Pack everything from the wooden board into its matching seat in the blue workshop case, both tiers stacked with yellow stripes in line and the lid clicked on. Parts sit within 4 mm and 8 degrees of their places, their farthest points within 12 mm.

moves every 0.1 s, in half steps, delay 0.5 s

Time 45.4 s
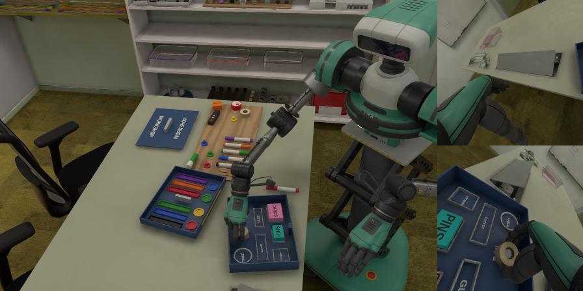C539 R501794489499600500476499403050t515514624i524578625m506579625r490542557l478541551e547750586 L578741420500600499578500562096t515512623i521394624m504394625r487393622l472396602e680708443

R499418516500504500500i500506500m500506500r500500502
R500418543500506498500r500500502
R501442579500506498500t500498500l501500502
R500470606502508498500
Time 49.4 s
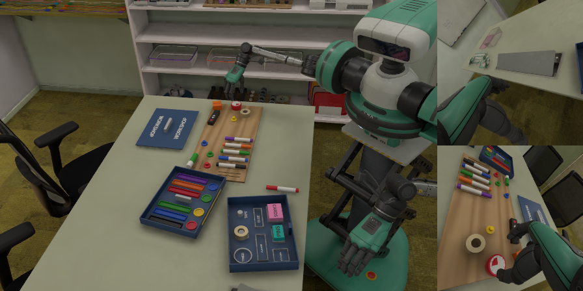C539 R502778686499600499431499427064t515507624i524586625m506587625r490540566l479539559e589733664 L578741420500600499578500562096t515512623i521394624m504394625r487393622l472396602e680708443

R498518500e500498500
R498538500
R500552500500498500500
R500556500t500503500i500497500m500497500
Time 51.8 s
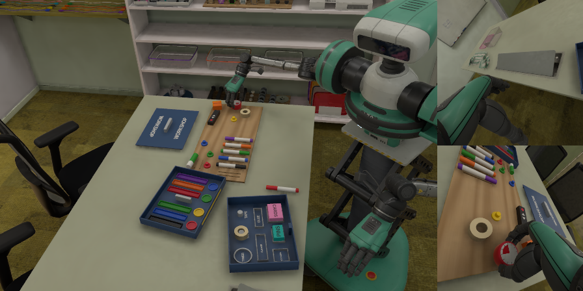C539 R502788687499600500431499427045t515516624i524575625m507576625r490540561l479540554e586735663 L577741420500600499578500562096t515512623i521394624m504394625r487393622l472396602e680708443

R500496384498496500500
R499502382498496500500
R497500382498496500500r499501499l500501499
R498500384498496500500
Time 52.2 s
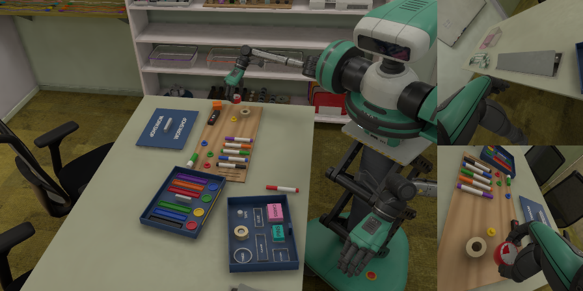C539 R502776674499600501433500426045t515516624i524575625m507576625r490541558l479540552e593735663 L578741420500600499578500562096t515512623i521394624m504394625r487393622l472396602e680708443

R500500384498496500500
R500500384498496500500
R500498384498496500500
R500498384e479502498
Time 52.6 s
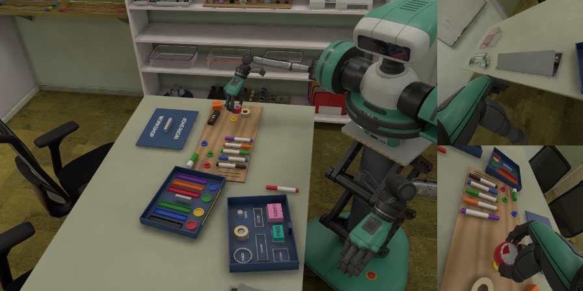C539 R502775650499600501435500424045t515516624i523575625m506576625r490542556l478541551e598739661 L577741420500600499578500562096t515512623i521394624m504394625r487393622l472396602e680708443

R500500384500496500500
R500500384498496500500
R500498384498496500500
R500498384498496500500
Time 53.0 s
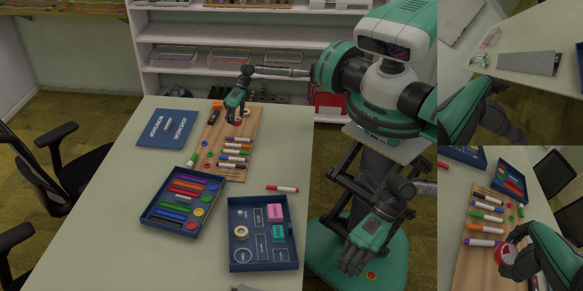C539 R502776626499600500437500422045t515516624i523575625m506576625r490542556l478542551e597741659 L578741420500600499578500562096t515512623i521394624m504394625r487393622l472396602e680708443

R500500384500496500500
R500500384498496500500
R500498384498496500500
R500498384498496500500t500515497i500494499m501492498r500501500
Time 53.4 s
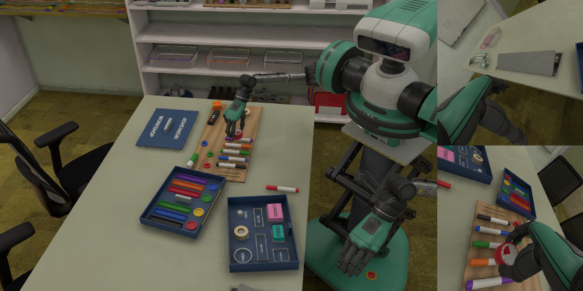C539 R502775602499600500439500421044t515516624i523574625m505576625r490542556l478542551e589742659 L578741420500600499578500562096t515512623i521394624m504394625r487393622l472396602e680708443

R500500384500496500500
R500500384498496500500
R500498384498496500500
R500500384498496500500
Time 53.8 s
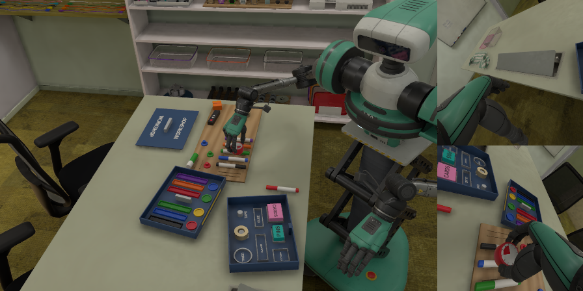C539 R502776578500600500441500419044t515516624i523574625m505576625r490542556l478542551e575742655 L578741420500600499578500562096t515512623i521394624m504394625r487393622l472396602e680708443

R500500384
R501500382498496500500
R501498380
R501498380498496500500
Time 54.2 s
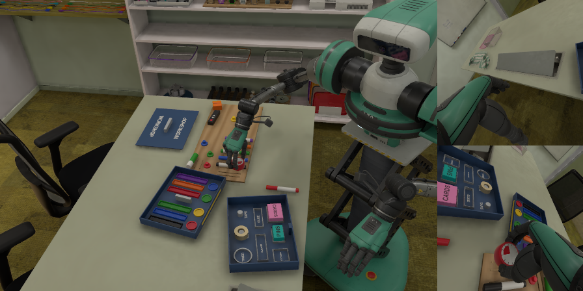C539 R502776554500600501443500418044t515517624i524574625m506576625r490543556l478542551e559742645 L577741420500600499578500562096t515512623i521394624m504394625r487393622l472396602e680708443

R501498382498494502500
R502500384
R502500384500496500500
R501500382500496500500
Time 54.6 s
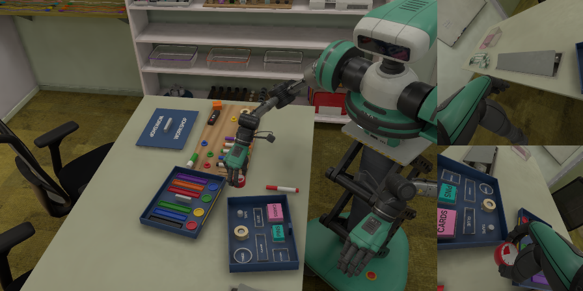C539 R501776527500600500445500416044t515517624i524574625m506576625r490543556l478542551e549748625 L577741420500600499578500562096t515512623i521394624m504394625r487393622l472396602e680708443

R501500382498496500500
R501500382498496500500
R502500384500496500500
R503506387500496500500
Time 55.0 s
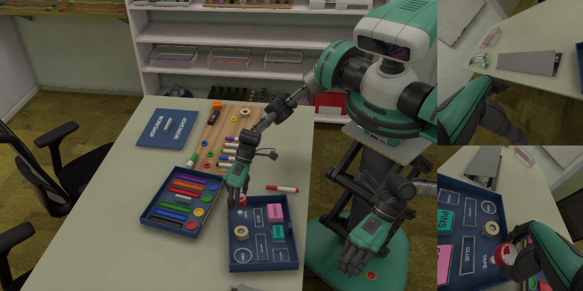C539 R501776506499600501447500415044t515517624i524574625m506576625r490543556l478542551e545750602 L577741420500600499578500562096t515512623i521394624m504394625r487393622l472396602e680708443

R502516398498496502500
R502526428
R503530461498498500500
R501524485
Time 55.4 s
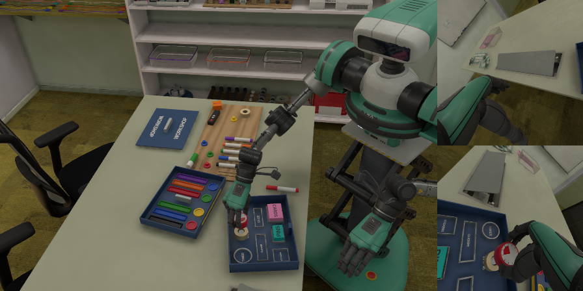C539 R501776482500600501450501414044t515517624i524574625m506576625r490543556l478542551e545745579 L577741420500600499578500562096t515512623i521394624m504394625r487393622l472396602e680708443

hold
hold
hold
R502518500
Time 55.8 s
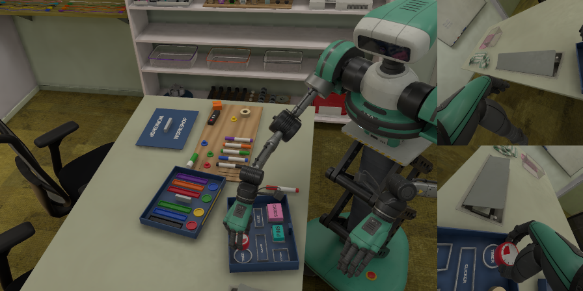C539 R501780466499600501451500413044t515517624i524574625m506576625r490543556l478542551e547739564 L578741420500600499578500562096t515512623i521394624m504394625r487393622l472396602e680708443

R502536500
R502546500
R502544500
R502536500t502515498
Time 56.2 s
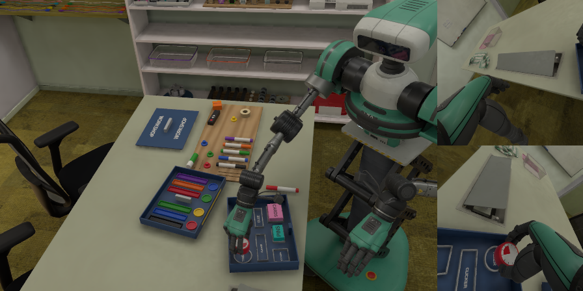C539 R501781466499600500451500413044t515517624i524574625m506576625r490543556l478542551e548739564 L578741420500600499578500562096t515512623i521394624m504394625r487393622l472396602e680708443

R502524502t501511499i499496500m500494499
R500510502t500504500i500499500m500498500
R501502504t499500500i500501500m500501500
Rt500499500i500501500m500501500
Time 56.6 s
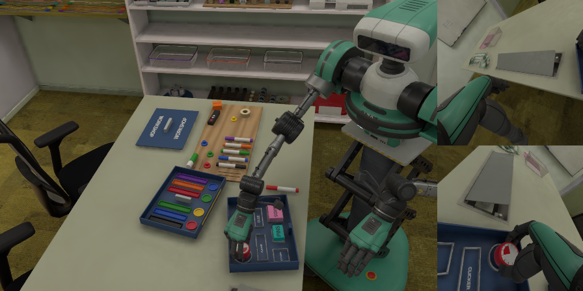C539 R502791465499600500452500413044t515517624i524574625m506576625r490543556l478542551e550740563 L577741420500600499578500562096t515512623i521394624m504394625r487393622l472396602e680708443

Rt500498500i500502500m500502500
Rt500497500i500502500m500502500
Rt500495500i500507500m500505500r500499501l500499501
Rt500496500i499506500r500500503
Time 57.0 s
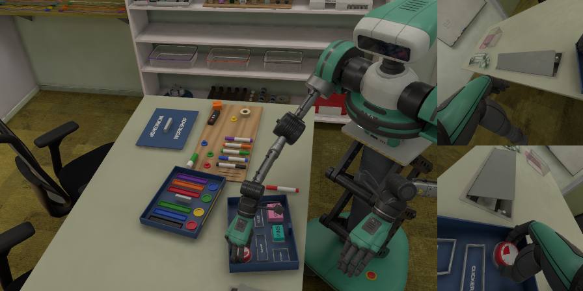C539 R502793466499600500452500413046t515516624i525576625m506578626r490543556l478542551e550741563 L578741420500600499578500562096t515512623i521394624m504394625r487393622l472396602e680708443

Rt500498500r500499504l501498505
Rr500497504l501499503
Rr500498506l501499506
R502498500
Rl500499504
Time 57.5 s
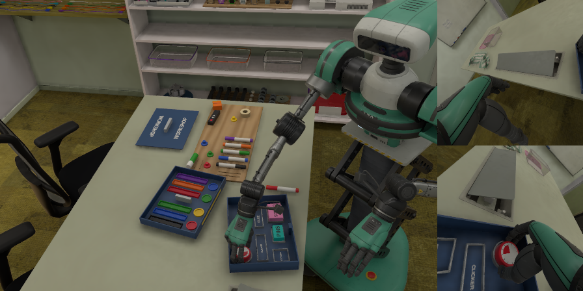C539 R502793466499600500451500413054t515512624i525580626m507581626r490542557l478541551e550741563 L578741420500600499578500562096t515512623i521394624m504394625r487393622l472396602e680708443

Rr500500502l500500502
hold
hold
R500478500
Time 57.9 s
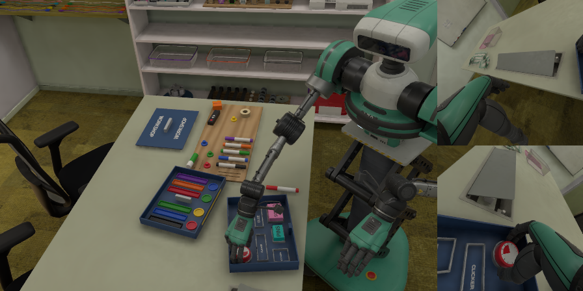C539 R502793466499600500451500413058t515510624i524583625m507583625r490540564l479539558e550741563 L577741420500600499578500562096t515512623i521394624m504394625r487393622l472396602e680708443

R500456502t500499500i500502500m500501500
R500428512
R501418528m500501500
R500432561t500499500e472514565
R502460593e473526593
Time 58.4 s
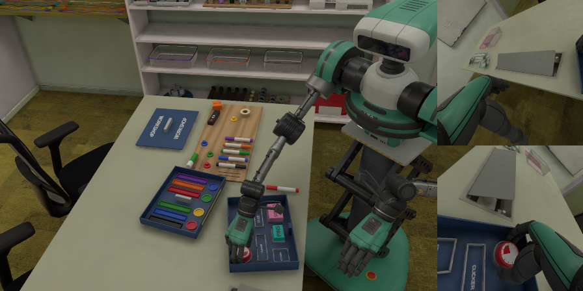C539 R502793466499600500451500413058t515510624i524583625m507583625r490540566l478539560e550741563 L577741420500600499578500562096t515512623i521394624m504394625r487393622l472396602e680708443

R503484611
R506494615
R506500617
R506500617
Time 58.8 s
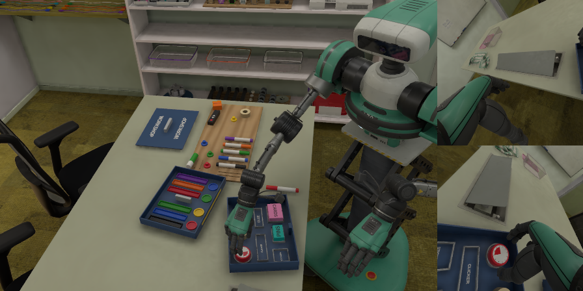C539 R502777472499600500451499413060t515510624i524585625m507584625r490540566l478539560e546742571 L578741420500600499578500562096t515512623i521394624m504394625r487393622l472396602e680708443

R504500615
R504500615
R505500617
R505502617
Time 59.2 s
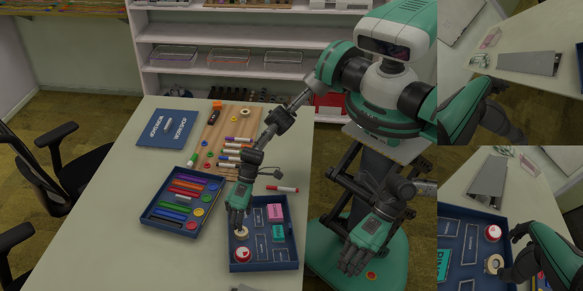C539 R503775492498600500451499413060t515509624i524585625m507584625r490540566l478539560e544749593 L577741420500600499578500562096t515512623i521394624m504394625r487393622l472396602e680708443

R505502617
R505500617
R505500617
R505500617
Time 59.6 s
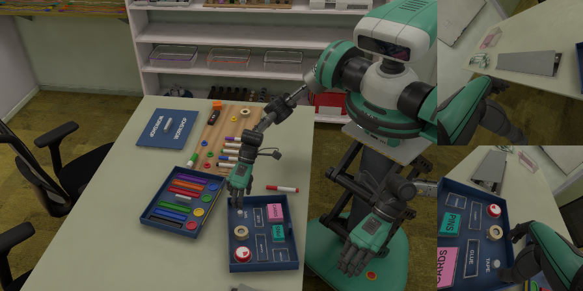C539 R505774519499600500452499413060t515509624i524585625m507584625r490540566l478539560e547749616 L577741420500600499578500562096t515512623i521394624m504394625r487393622l472396602e680708443

R504500615
R506500613e567462581
R506500615e585492561
R505500617
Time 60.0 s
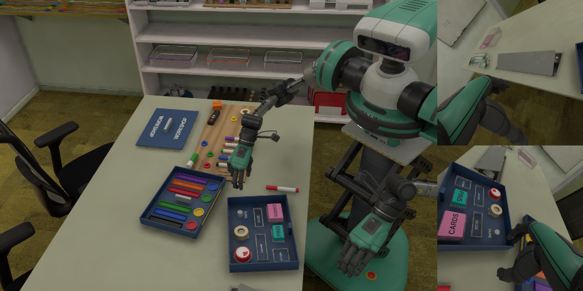C539 R506775539499600500452499412060t515509624i524585625m507584625r490540566l478539560e552741640 L577741420500600499578500562096t515512623i521394624m504394625r487393622l472396602e680708443

R503500620
R503500620
R503500620
R505500619
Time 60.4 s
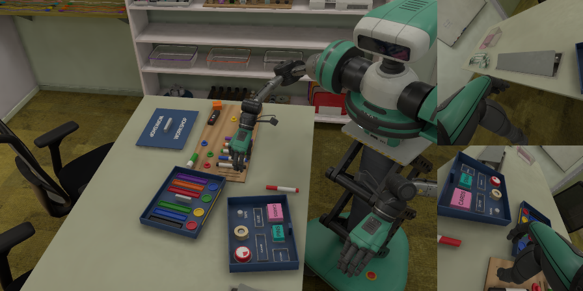C539 R507775563499600500452499412060t515509624i524585625m507584625r490540566l478539560e566733657 L578741420500600499578500562096t515512623i521394624m504394625r487393622l472396602e680708443

R505502619
R505502617
R505502617
R505500617
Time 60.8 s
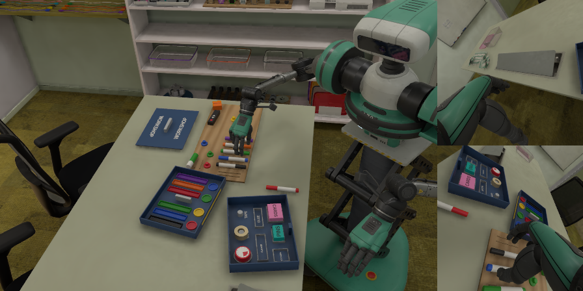C539 R509774586499600499452499412060t515509624i524585625m507584625r490540566l478539560e585736662 L578741420500600499578500562096t515512623i521394624m504394625r487393622l472396602e680708443

R506500617
R506500617
R506502617
R506500615e507486507
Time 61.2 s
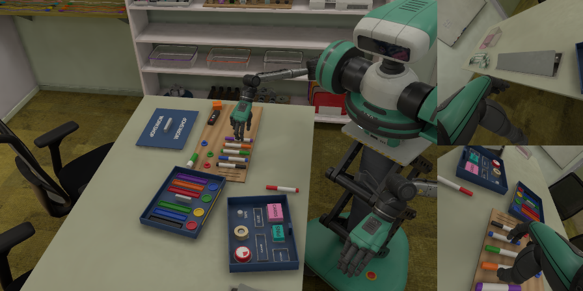C539 R510774613499600500453499412060t515509624i524585625m507584625r490540566l478539560e598736663 L578741420500600499578500562096t515512623i521394624m504394625r487393622l472396602e680708443

R506500615e502482510
R506500613
R507506609502500500500
R505510599
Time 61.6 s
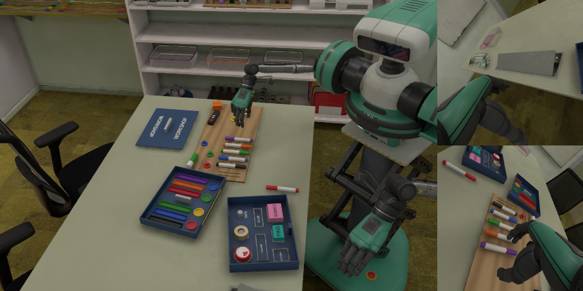C539 R511774634499600499452499412060t515509624i524585625m507584625r490540566l478539560e603735663 L578741420500600499578500562096t515512623i521394624m504394625r487393622l472396602e680708443

R504520571
R502524540
R501518516
R501508504
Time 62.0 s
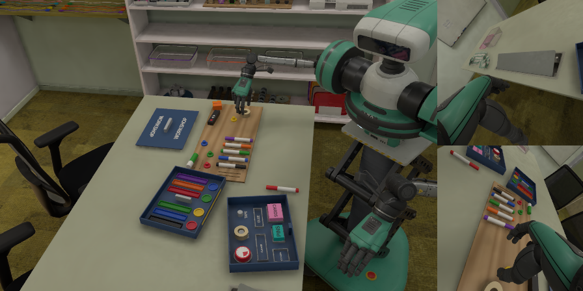C539 R512775657499600499452499412060t515509624i524585625m507584625r490540566l478539560e602732665 L578741420500600499578500562096t515512623i521394624m504394625r487393622l472396602e680708443

hold
hold
R500518500
R500538498
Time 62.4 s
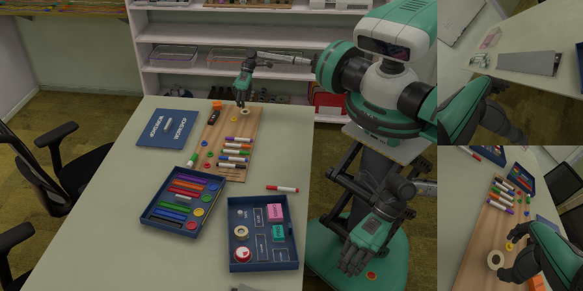C539 R513779670499600499452499412060t515509624i524585625m507584625r490540566l478539560e600732665 L578741420500600499578500562096t515512623i521394624m504394625r487393622l472396602e680708443

R500554498
R500558500t500503500i500497500m500497500
R500548500t500505500i500495500m500495500
R500532500m500495500
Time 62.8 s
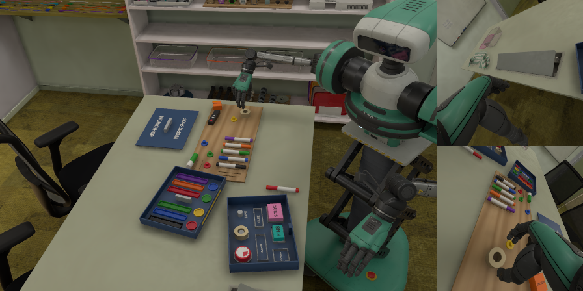C539 R513780670499600500453499412060t515509624i524585625m507584625r490540566l478539560e599732665 L578741420500600499578500562096t515512623i521394624m504394625r487393622l472396602e680708443

R500514500t500504500i500495500m500495500
R500504500t500504500i500495500m500495500
Rt500504500i500495500m500495500
Rt500504500i500495500m500495500
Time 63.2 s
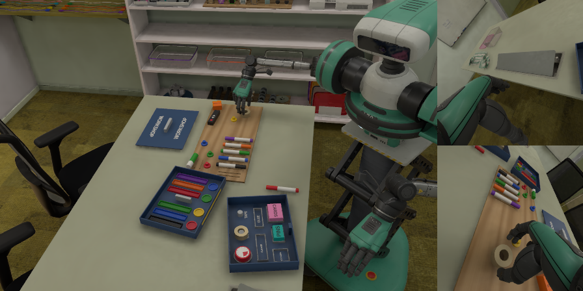C539 R513792670499600500452499412056t515511624i524582625m507582625r490540566l478539560e598736663 L577741420500600499578500562096t515512623i521394624m504394625r487393622l472396602e680708443

Rt500499500i500495500m500499500
Ri500498500
Rt500506499m500497499
Rt501514498i499497499m500494498r500500497l501500497
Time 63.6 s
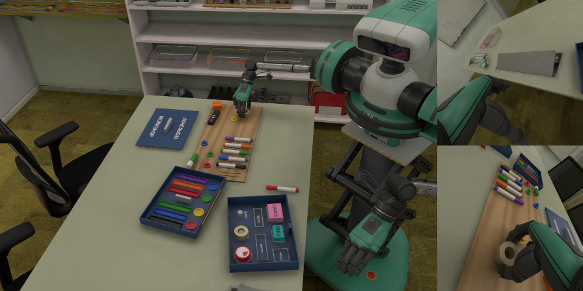C539 R513794670499600500452499412046t515516624i524577625m506576626r490540566l478539560e598736663 L578741420500600499578500562096t515512623i521394624m504394625r487393622l472396602e680708443

Rt501517498i499494499m500492498
Rt501515498r500500497
R500496500t501515498i499492499m499491498r500500497l501500498
R500482500l501500498
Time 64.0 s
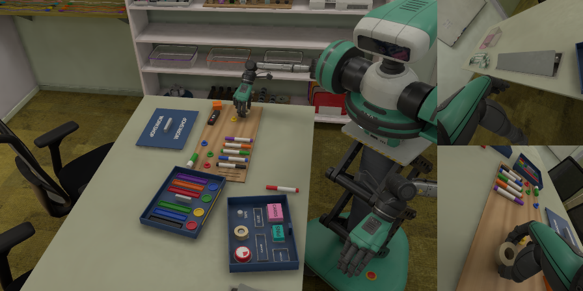C539 R513794670499600500452499412044t515516624i524574626m507575625r490540566l478539560e598737663 L578741420500600499578500562096t515512623i521394624m504394625r487393622l472396602e680708443

R500464498r500500497l500500498e506484509
R499438486500498500500m500492498r500500497l500500498
R498422470500496500500
R494434440500496500500r500501498l500501498
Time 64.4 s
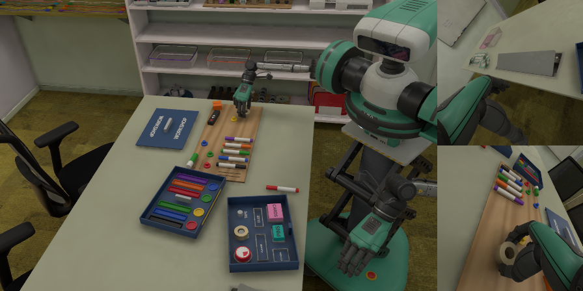C539 R513793670499600500452499412042t515517624i523574626m506574625r490540562l479539556e598736663 L578741420500600499578500562096t515512623i521394624m504394625r487393622l472396602e680708443

R493458410500496500500
R491480392498496500500 L500500500
R492492385498494500500r500501498l500501499
R492500385e495506497
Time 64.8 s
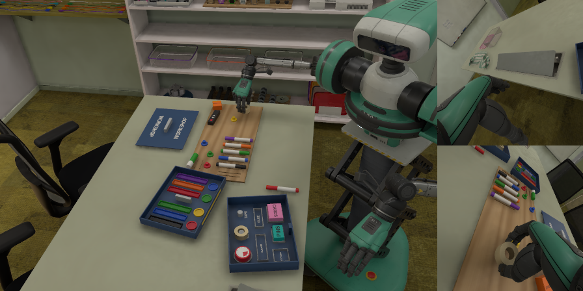C539 R512780666499600500454500411041t515517625i523573626m506574625r490540559l479539554e600733665 L578741420500600499578500562096t515512623i521394624m504394625r487393622l472396602e680708443

R492500385498494500500e488502500
R492500385498494500500t500515497r499502499l500501499
R492500383498494500500
R490498386
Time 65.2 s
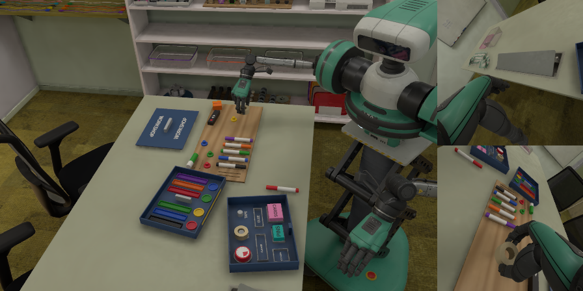C539 R511776644499600500457500410041t515517625i523573626m506574625r490541557l478541552e602735664 L578741420500600499578500562096t515512623i521394624m504394625r487393622l472396602e680708443

R490500386500496500500
R492500385498494500500
R492500385498494500500
R492500387498496500500
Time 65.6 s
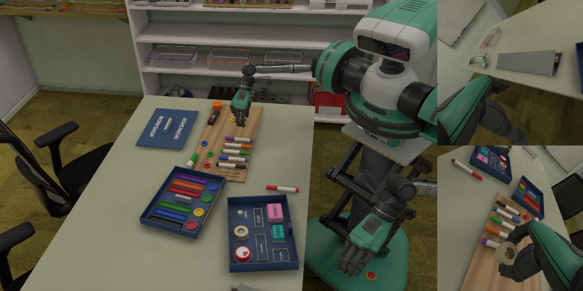C539 R509777623499600500460500408041t515517624i523573626m506574625r490543556l478542551e598735663 L578741420500600499578500562096t515512623i521394624m504394625r487393622l472396602e680709443

R492498385498496500500e423484491
R492498385498494500500
R492498383498494500500
R492500383498494500500
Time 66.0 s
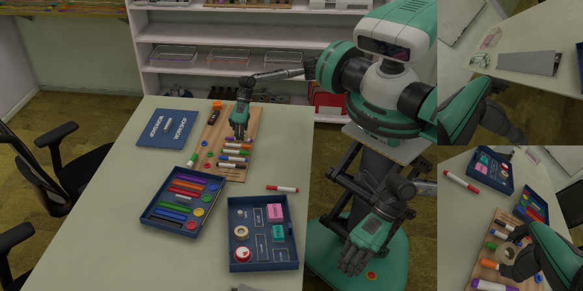C539 R507777599499600500464500407041t514517624i523573626m506574625r490543556l478542551e587736663 L578741420500600499578500562096t515512623i521394624m504394625r487393622l472396602e680708443

R490500386
R490500394498496502500e415482451
R491500402498496502500e443528436
R493500400498496500500e460562418
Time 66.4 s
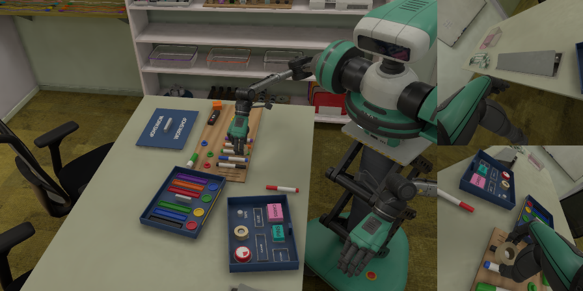C539 R506776575500600500467500406041t514517624i523573626m506574625r490543556l478542551e569731660 L578741420500600499578500562096t515512623i521394624m504394625r487393622l472396602e680708443

R493498389498494500500e464570401
R492498383498494500500e465562393
R492498383500494500500
R494504387500494500500
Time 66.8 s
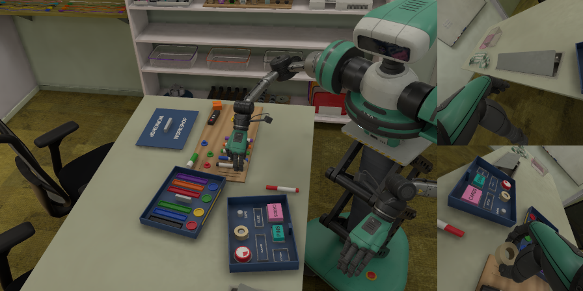C539 R504777553499600500470500405041t514517624i523573626m506574625r490543556l478542551e552729650 L577741420500600499578500562096t515512623i521394624m504394625r487393622l472396602e680708443

R493508393498496502500
R496520417498496502500
R497530452
R498528480
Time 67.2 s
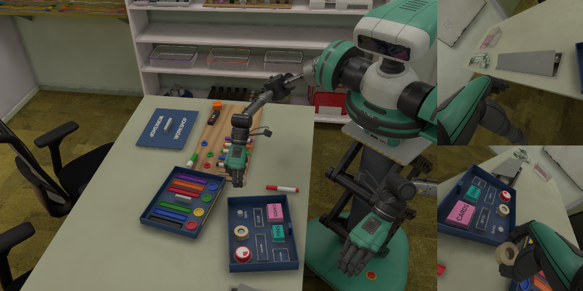C539 R502777530500600500474500404041t514517624i523573626m506574625r490543556l478542551e545742628 L578741420500600499578500562096t515512623i521394624m504394625r487393622l472396602e680709443

R499514494
hold
hold
R500502502
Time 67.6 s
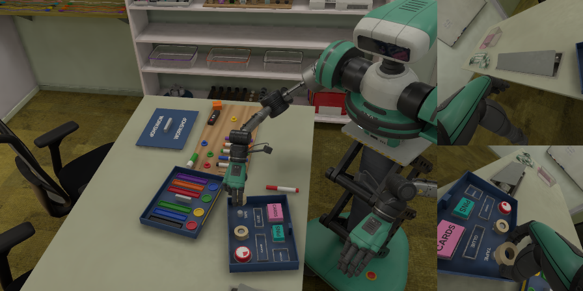C539 R501780513499600500476500403041t514517624i523573626m506574625r490543556l478542551e542746611 L578741420500600499578500562096t515512623i521394624m504394625r487393622l472396602e680708443

R500514502
R500528502
R500536502
R500536502
R500528502
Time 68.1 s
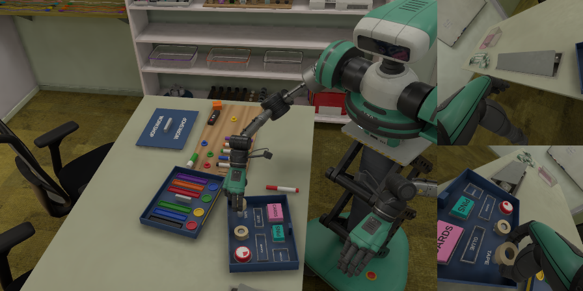C539 R501782512499600500476500403041t514517624i523573626m506574625r490543556l478542551e543747610 L578741420500600499578500562096t515512623i521394624m504394625r487393622l472396602e680708443

R500522502
R500520500
R500520500t501511499i500495499m500494499
Rt500504500i500498500m500498500
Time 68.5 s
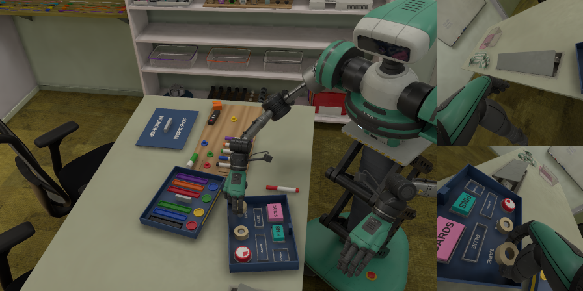C539 R501789512499600500476500403041t514517624i523573626m506574625r490543556l478542551e544748611 L578741420500600499578500562096t515512623i521394624m504394625r487393622l472396602e680708443

Rt500499500i500501500m500501500
Rt500499500
Rt500499500i500502500m500502500
Rt500498500i500503500m500502500
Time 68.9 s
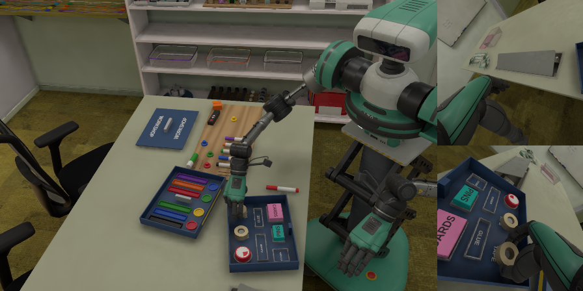C539 R501794513499600500476500403042t514517624i523573626m506574626r490543556l478542551e545749610 L578741420500600499578500562096t515512623i521394624m504394625r487393622l472396602e680708443

Rt500495500i500507500m500506500r500499501l500499501
Rt500496500r500499502l500500503
Rt501499500r500498506l500499504
R500494500r500499504l501498506
